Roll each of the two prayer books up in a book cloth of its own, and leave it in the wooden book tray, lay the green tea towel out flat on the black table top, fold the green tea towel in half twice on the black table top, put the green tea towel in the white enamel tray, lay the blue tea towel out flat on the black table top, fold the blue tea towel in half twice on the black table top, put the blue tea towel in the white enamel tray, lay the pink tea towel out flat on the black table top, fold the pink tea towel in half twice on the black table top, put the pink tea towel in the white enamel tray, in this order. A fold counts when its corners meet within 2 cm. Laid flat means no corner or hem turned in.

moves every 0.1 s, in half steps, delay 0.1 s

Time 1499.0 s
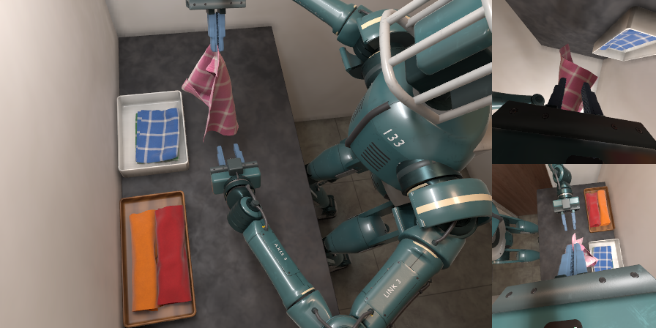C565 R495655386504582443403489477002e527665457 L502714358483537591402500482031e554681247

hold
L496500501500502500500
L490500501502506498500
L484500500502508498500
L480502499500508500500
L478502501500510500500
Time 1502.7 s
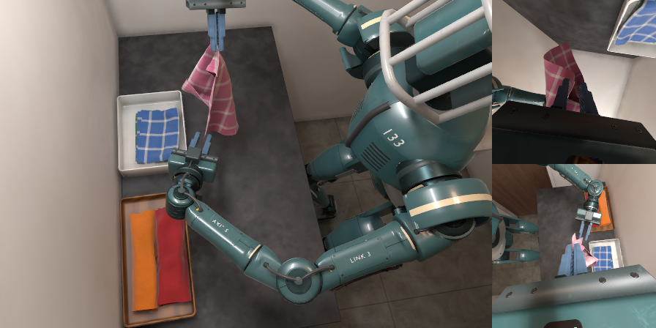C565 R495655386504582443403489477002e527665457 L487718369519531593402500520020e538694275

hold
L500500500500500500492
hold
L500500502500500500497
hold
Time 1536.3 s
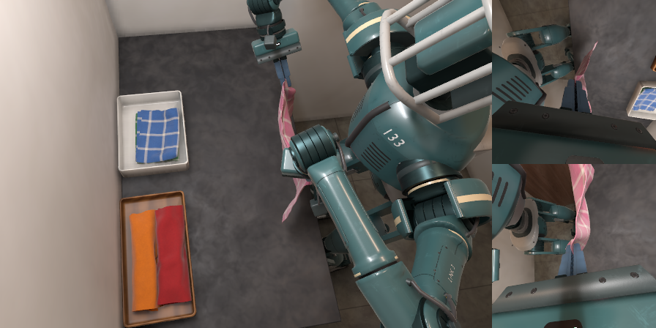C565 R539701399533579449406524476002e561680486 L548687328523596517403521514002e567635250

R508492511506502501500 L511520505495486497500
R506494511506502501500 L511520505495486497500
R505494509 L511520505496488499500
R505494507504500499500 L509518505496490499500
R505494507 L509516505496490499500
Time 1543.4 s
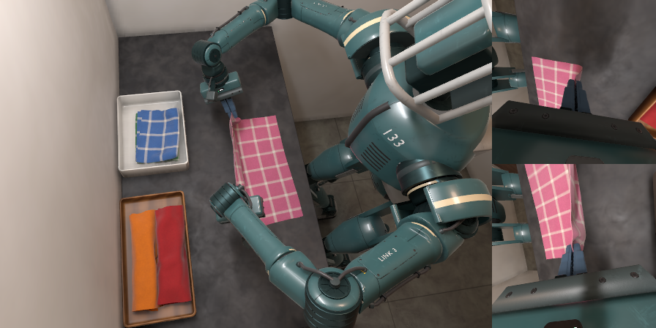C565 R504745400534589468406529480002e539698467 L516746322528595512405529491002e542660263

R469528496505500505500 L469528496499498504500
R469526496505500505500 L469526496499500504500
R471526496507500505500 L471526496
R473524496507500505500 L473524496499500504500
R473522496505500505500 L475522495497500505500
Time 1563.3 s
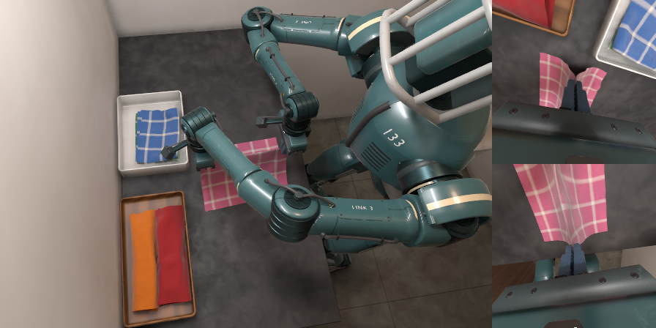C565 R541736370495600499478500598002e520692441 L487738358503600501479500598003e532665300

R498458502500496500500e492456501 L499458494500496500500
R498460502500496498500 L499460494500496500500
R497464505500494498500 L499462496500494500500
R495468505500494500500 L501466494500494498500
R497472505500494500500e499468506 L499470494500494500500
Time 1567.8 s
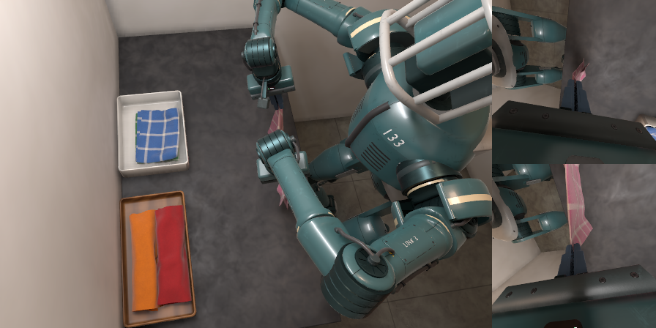C565 R536718393531595498405531493002e533684465 L542719337531595506405531493003e548640268

hold
hold
hold
hold
hold
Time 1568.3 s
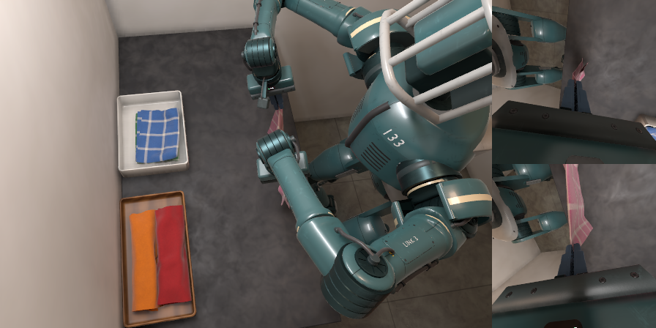C565 R536718393531595498405531493002e533684465 L542719337531595506405531493003e548640268

hold
hold
hold
hold
R510496501500500498500 L510496501500498498500
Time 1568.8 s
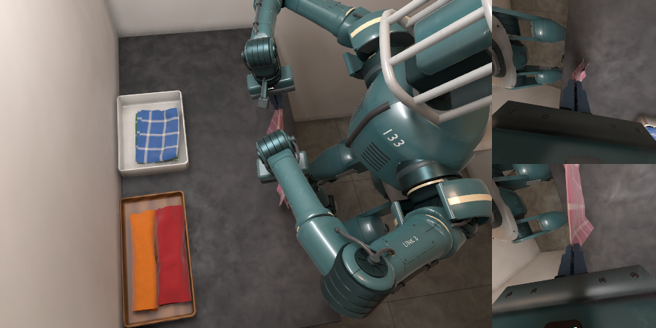C565 R536718393531595498405531493002e533684465 L542719337531595506405531493003e548640268

R521494503499498494500e505492507 L523492503501496494500
R529496504499498492500 L533494506501496492500
R535500505501498490500 L541500504501498490500
R541500506500496488500 L547502506501498490500
R543500506500496488500 L551500507502496488500e505490503
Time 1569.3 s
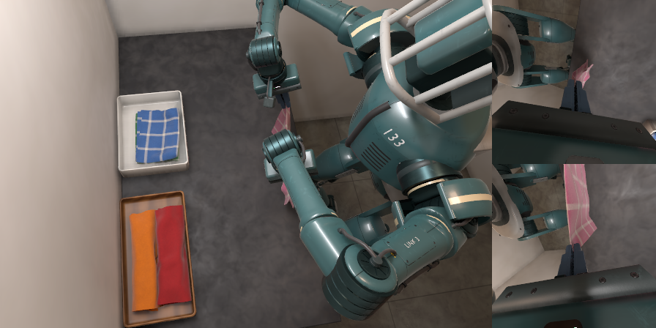C565 R544717394538592499408538491002e535684467 L551718338537593507408538491003e549639267

R545500506500496488500 L554500509502496488500e509478509
R545502508502496488500 L553502507502496488500e510476515
R545502508502496488500 L551502507502496486500e508478515
R543500506502498486500 L549502507502498486500e504480516
R539500507502498488500 L545502506500498488500e504484516
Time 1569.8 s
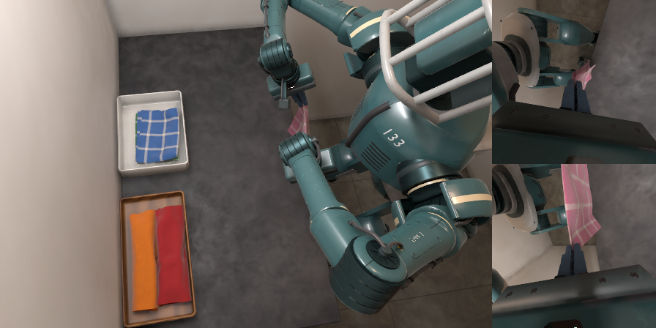C565 R555717396548588501413547488002e536685468 L564719340547588510413548488003e551633270

R535502505500498488500 L539502505500498488500e499494510
R529502504500498488500 L533502504503498490500
R523504503501498490500 L525504505503498492500
R516508502501498492500 L517510504501500492500
R512514502501500494500 L512516502501500492500
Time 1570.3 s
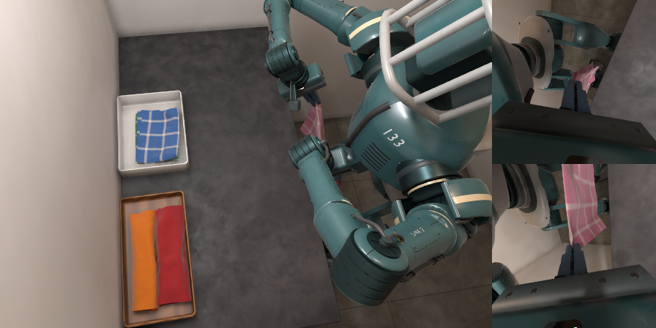C565 R564718397557582503419557487002e538687469 L573720342555582512418556488003e550634272

R510526503501500494500 L510524501501500494500
R510534501501500496500 L510534501501500494500
R508542501501500496500 L508542501
R508548501499500496500 L506548501501500496500
R508554501499500496500 L506554501501500496500
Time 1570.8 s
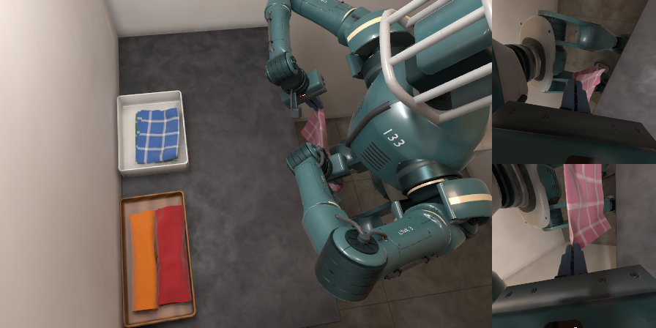C565 R566728398561579504422561488002e540692470 L576730342560579513422561488003e544641275

R508554501501500496500 L506556501499500496500
R506554501501500496500 L506554501499500496500
R504554501499500496500 L506552501501500496500
R504550501499500496500 L504550501501500496500
R504544501501500496500 L502546500501500494500
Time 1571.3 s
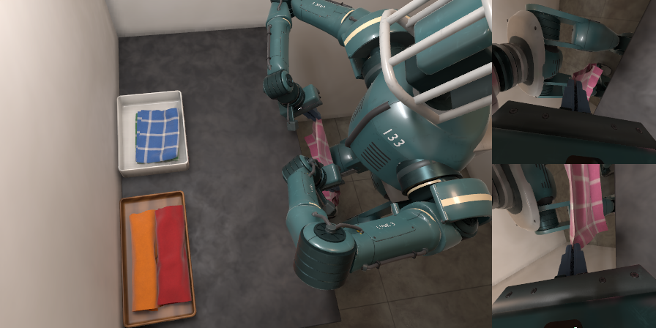C565 R568743398564576504424564488002e542699470 L577744342563576513424564489003e538652279

R502536500501500496500 L502538500
R500528500501500496500 L502528500499500496500
R500522500501500494500 L498520500499500494500
R496518499499500494500 L494516499501500492500
R490514497501500492500 L490514497501500492500e498536482
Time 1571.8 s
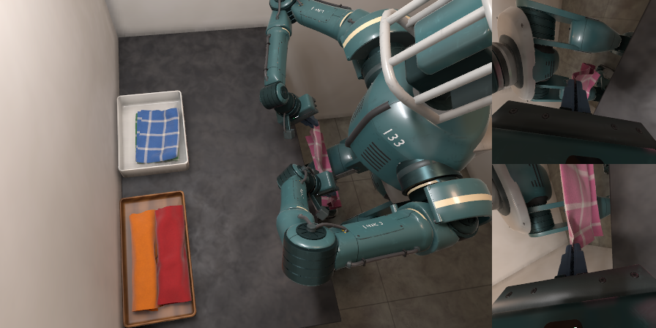C565 R568751398568573505428568489002e543703468 L577752342567573513428569489003e535660280

R486512498501500492500e491500491 L486512498501498492500e499538478
R481510497501500492500 L481510497501500492500
R477508497501500494500 L477510497501500492500
R475510497501500494500 L475510497501500494500
R473508498501500494500 L475508495501500494500
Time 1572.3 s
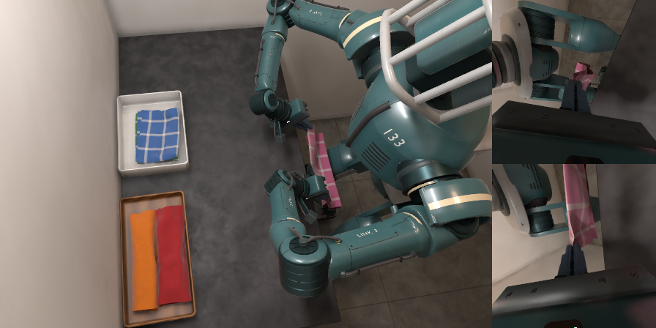C565 R563753397573568506433573490002e540704465 L572755342572568514433574490003e535668277

R473506496501500496500 L473506496
R473506496502500498500 L473506496500500498500
R473506496 L473506496500500498500
R469506496 L471506496
R465506495 L465504495
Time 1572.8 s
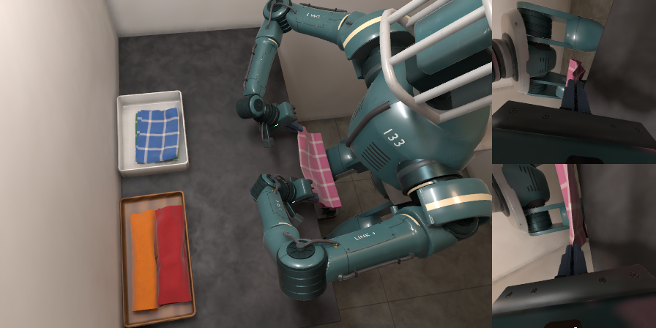C565 R556755396575566506435575490002e538705462 L565756340574566515435576490003e535671277

R461506495 L461504495
R459506494 L459504494
R455504494 L455506494
R453504492 L453504492
R449506493 L451504493
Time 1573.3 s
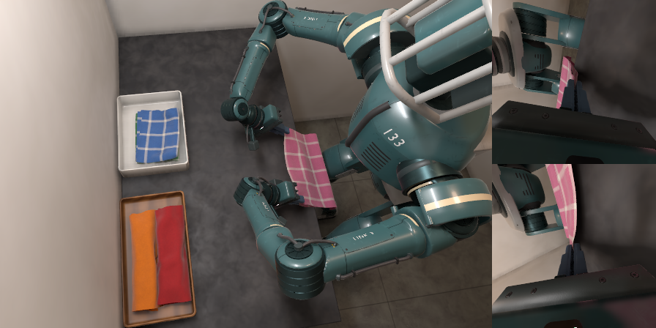C565 R543756394575565506435576490002e534706457 L552758338574565515435576490003e535673278

R449506493500500502500 L449504493
R447504493e478494475 L447504493500500502500
R447504493e474484473 L446504491
R446504491e474480469 L448504491
R449504493500500502500e478484469 L449504493e495524509
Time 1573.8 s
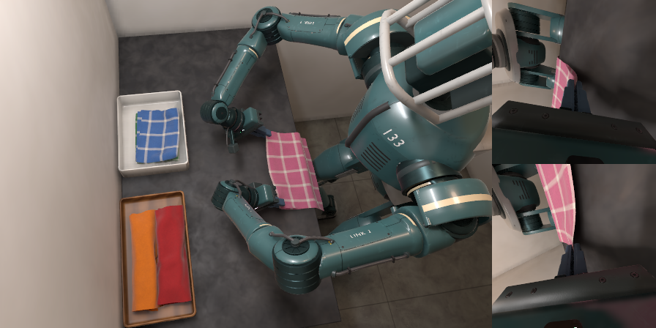C565 R529757392575566506435575490002e528703449 L538759336574566515435575490003e534676281

R451504493e478484469 L451504493e499532508
R453504494e478482469 L453504492498500500500e498526512
R453502494e479486467 L455502494
R457502494 L459502494
R461502495500500502500 L461502493
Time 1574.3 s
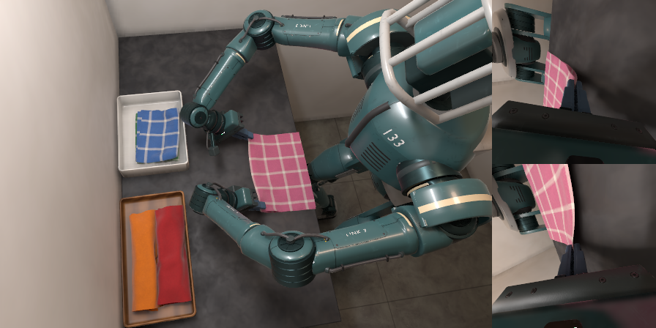C565 R516758390575566506435575490002e522700440 L525760334573566514434575490003e533682285

R465502495 L465502495500500502500
R469502496e488490473 L471502496
R477502497e489486477 L477502497
R482502498e492488483 L484502498
R490502497 L492500499
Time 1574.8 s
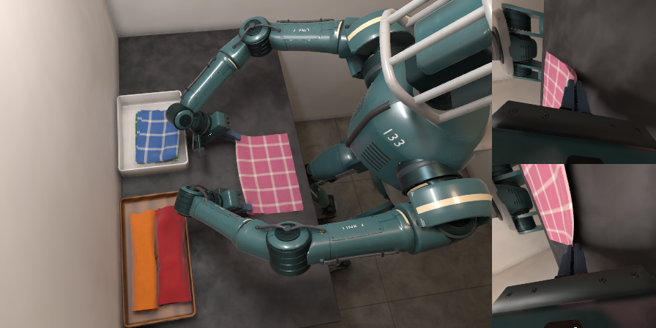C565 R509759389574567506434575490002e520698433 L518760333573567515434574490003e532685290

hold
hold
L500500500
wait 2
R498502500498500502500 L496504499500500502500
R494504501499500506500 L494508499499500504500
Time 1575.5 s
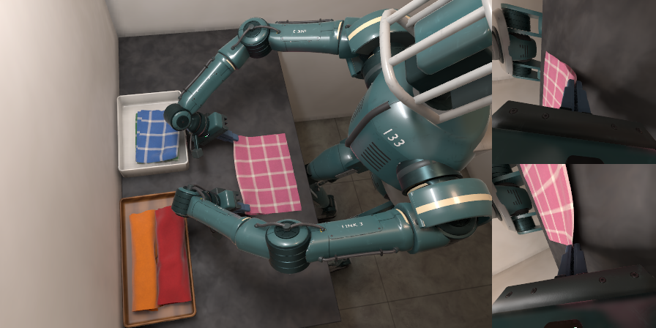C565 R508759389574567506433574490002e519697433 L517760333572568515433574490003e532686290

R494506501499500508500 L492508499499500506500
R492508499499500508500 L492508499499500508500
R494508499499500508500 L494506499499500508500
R496506499499500508510 L496506499499498508510
R496502501499500506506 L498502498499498506507
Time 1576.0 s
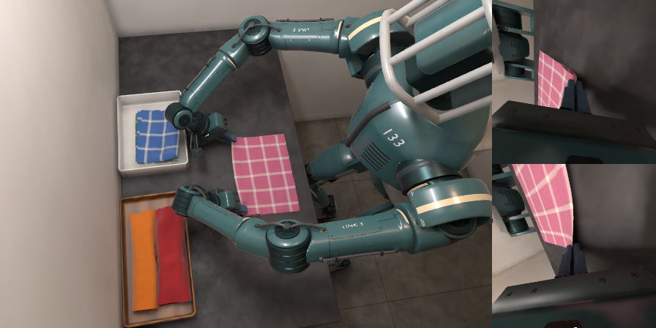C565 R506761389568573505428569489002e520697435 L515762333567573514428569489005e532684289

R498500500498500502510 L498500500498500502509
hold
R500498500500500500503 L500498500500500502504
R500498500500500502500
R498498500 L498498500
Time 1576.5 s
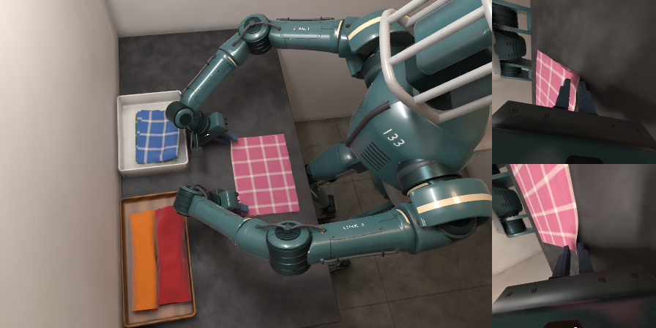C565 R506760389567574505427567489015e520697436 L515762333566574514427567488015e532683288

R496498501500500502500 L496498501500500502500
R492496499499500504500 L492496499501500504500
R488494498499500506500 L488494498499500506500
R486494498499500508500 L486494498499500508500
R483494496499500508500 L486494498499500508500
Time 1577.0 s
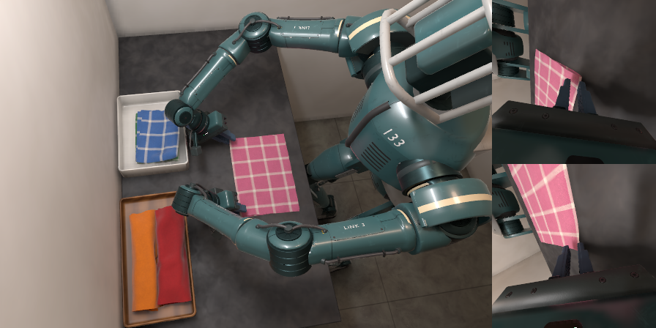C565 R503759388563578504423563488015e520695436 L512761332562577514423563488015e532681288

R484494498499500508500 L484494498497500508500
R486494498499498510500 L486494498497500510500
R488492498497500510503 L488492498499500510503
R492488497498500512500 L490488497500502512500
R494486499498502514500 L492486499498502514505
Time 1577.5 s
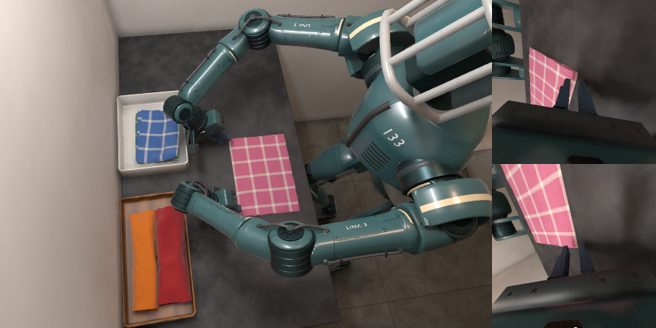C565 R500757388555584503417555487018e520693438 L509758332554584512417555488021e532677286

R496484501498502514500 L492482499498502514500
R498480500498502514504 L490480499498502516500
R498480500498502516500 L492480499498502516500
R498480500498504514500 L494480499498504514504
R498484500498504512500e505482520 L494484499498504512500
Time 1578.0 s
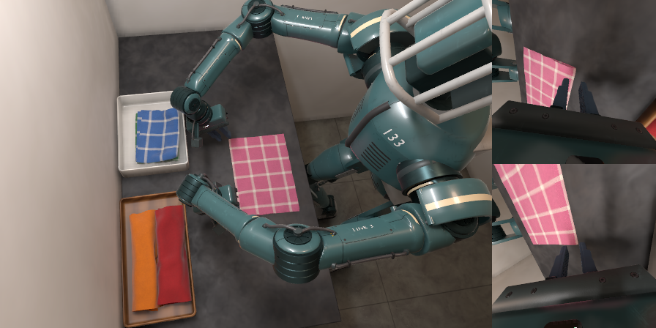C565 R499752388543590500410543489022e521689445 L507754331543590509411543489024e533668283

R500488500499502510503 L496488501499502510500
R508492499501506508500 L496492503503506508500
R514496498503512506503 L497494505507512507500
R516496500505516505500 L497496508509516507500
R520496499507520507500 L495496509511518509503
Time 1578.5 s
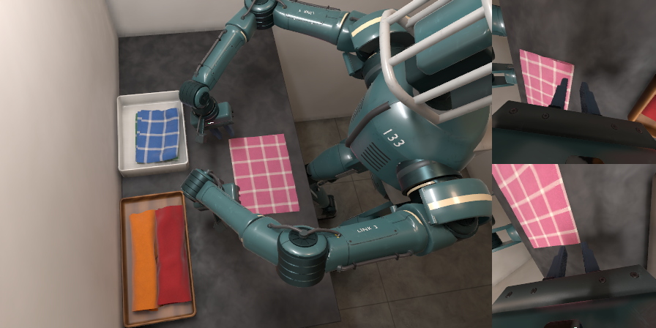C565 R502750388536593499407536499028e523686449 L506751333535593510406535500024e534665281

R524496499507522509500 L493496511514522510500
R526494498507524509505 L495496511514524510504
R526494498507526509500 L494496513514526512500
R528494498508528511503 L494496513514528512500
R530494498508530511500 L494494513512528513500
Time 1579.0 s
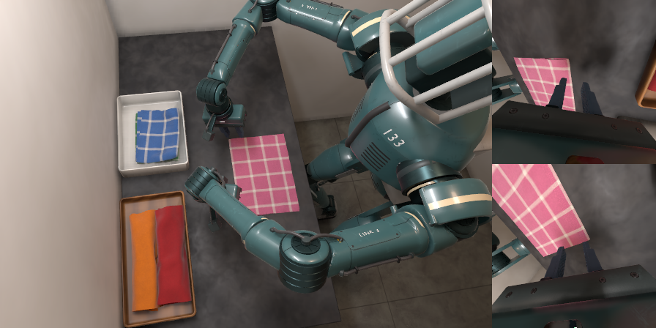C565 R508748387527596498406526522036e526685455 L504750336529595514406525524029e535665279

R532494496505530509503 L496496513512528514504
R532496498505530509500e508486513 L496496515512528514500
R530496496505530509503e508486515 L494496515510528513500
R530496496505530509500e508496511 L496498515508528513500
R528498496505528507500 L496500517506526511503
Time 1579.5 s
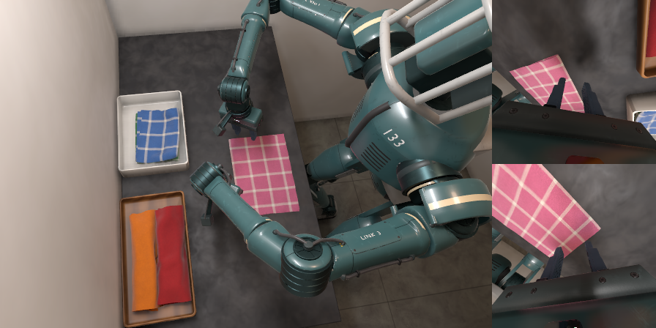C565 R517747386516599497415515551042e528682459 L503749340520597517415508552036e535665277

R527502492505526507500 L498500516503526510500
R529504490503526506505 L500502518503526510500
R532506485503528506500 L503504520501526510500
R532508483503530506500 L505506522501528510503
R533510479503530506500 L507510523499530510500
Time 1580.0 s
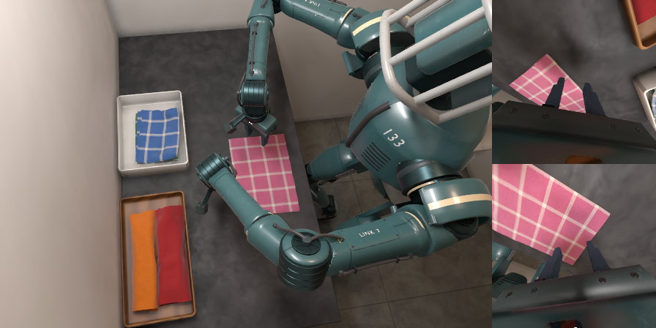C565 R525749383509600497429509570047e528684459 L503750345515598515429500570039e534665280

R535510477503530508505 L509512523499530510500
R535512475503530508500 L509512523499530508500
R535514475503530506500 L509512525497528508503
R535516473503530506500 L512514527497528508500
R535516473501528506504e483514464 L512514527497528506500
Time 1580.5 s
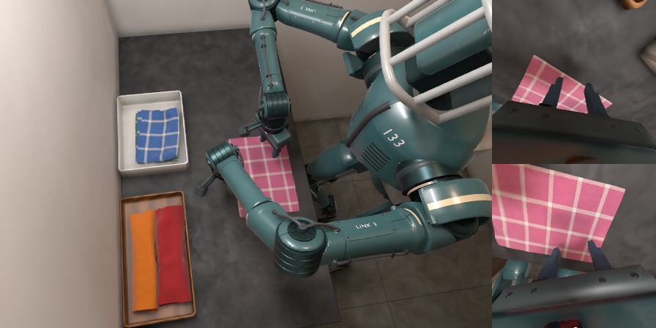C565 R534752377502600498451503587052e524688451 L506754351510599509451497587042e533666287

R533516473501528506500 L511514523495528507500
R531514474501526506500 L511514523495526507500
R529514474501524504500 L511512523497524505500
R527514476501524504503 L511512521496522503503
R524512481501520504500 L510510517496520503500
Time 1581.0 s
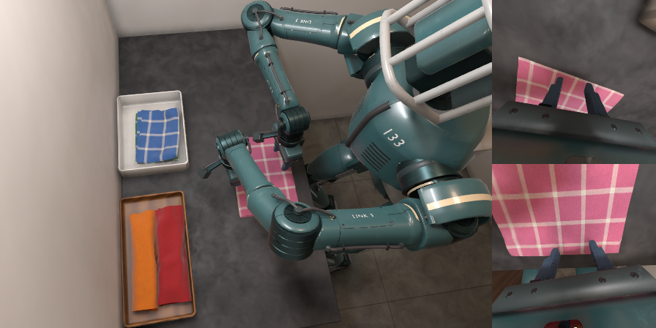C565 R543757369496600499475500597059e521694441 L509758358507600503476499597045e532667294

R522510483501516504500 L508510515496516503500
R516508486499514504500 L506508513498512502500
R513506488498510502500 L505506509498510502500
R507502495500506500500 L503502506498506502500
hold
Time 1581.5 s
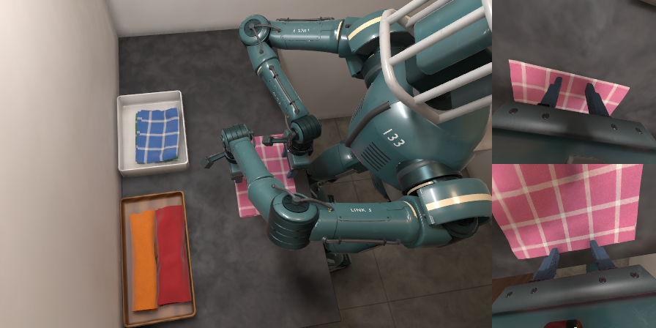C565 R547758366494600499485500599059e520698435 L511759360505600500485501599045e531668298

hold
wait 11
L500504500
L502506500
L502508500
L502510500502502500500
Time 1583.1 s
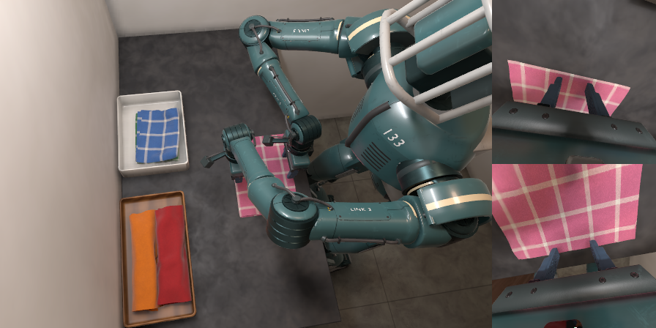C565 R547758366494600499485500599059e520698435 L511760360505600500485500599045e531669298

L502512498
L504512497
L502512500
L502510500
L502508500
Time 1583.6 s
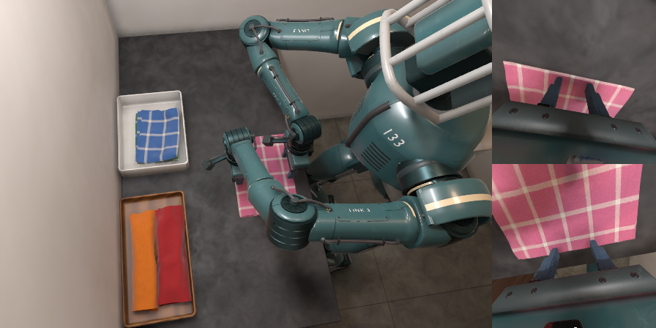C565 R547758366494600499485500599059e520698435 L511763360505600501486500599045e531671298

L502506500
hold
hold
L500500500
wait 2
L500504500
L500506500
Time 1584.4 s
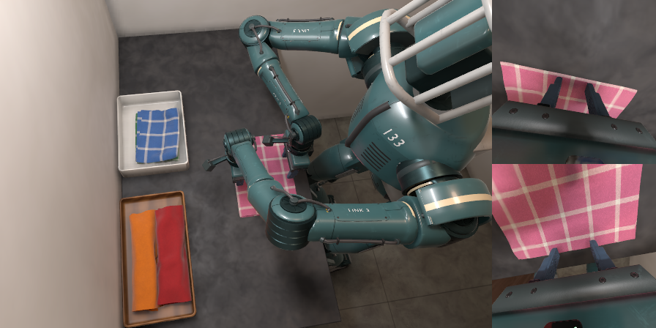C565 R547758366494600499485500599059e520698435 L512764360505600501486500599045e531671298

L500508500
L500508500
L500508500
L500508500
hold
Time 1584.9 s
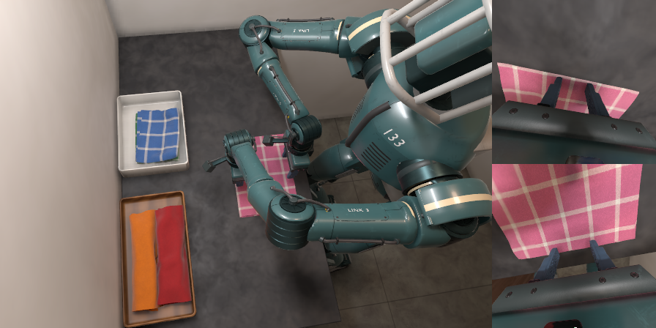C565 R547758366494600499485500599059e520698435 L512765360505600501486500599045e531672299

hold
hold
L500508500502500500494
hold
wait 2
L502508500500500500495
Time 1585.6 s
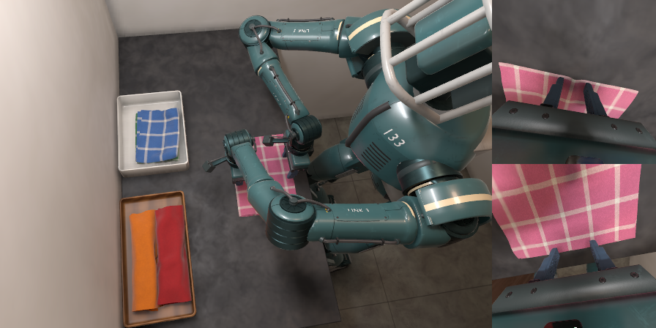C565 R547758366494600499485500599059e520698435 L511765360505600501485500599039e531672298

hold
hold
L502506500
L502506500502500498494
L502508502
hold
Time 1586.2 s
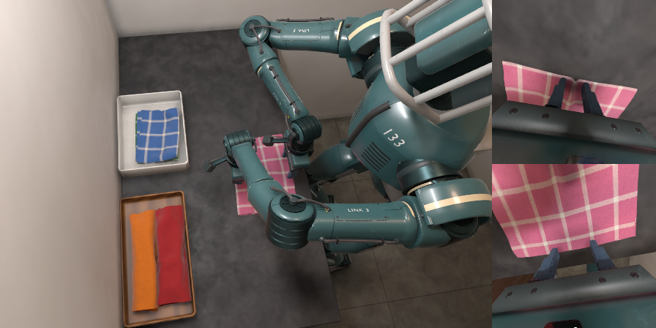C565 R547758366494600499485500599059e520698435 L511765360505600501485500599029e531672298

hold
L502508500500500500494
hold
hold
hold
L500506500502500500494
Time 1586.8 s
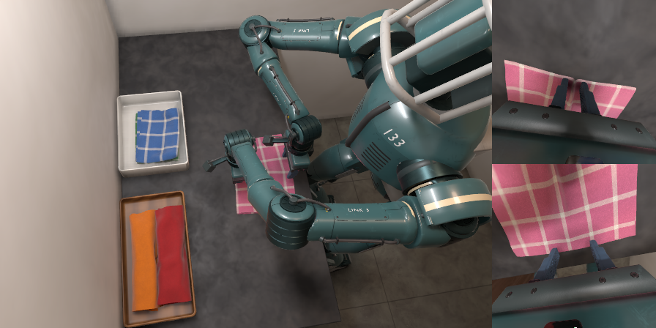C565 R547758366494600499485500599059e520698435 L512765360505600501485500599024e531672299

L500508500
hold
hold
L502508500500500498494
hold
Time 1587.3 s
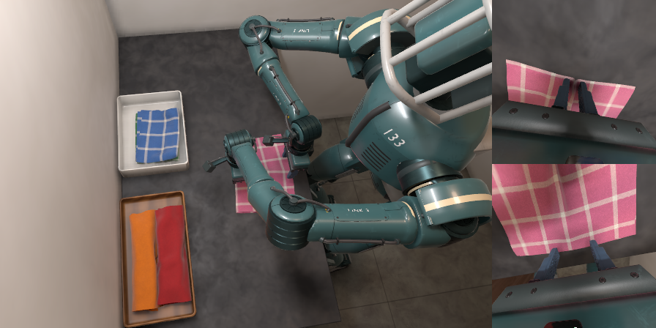C565 R547758366494600499485500599059e520698435 L511765360505600501485500599013e531672298

hold
hold
L502508500500500500496
hold
hold
hold
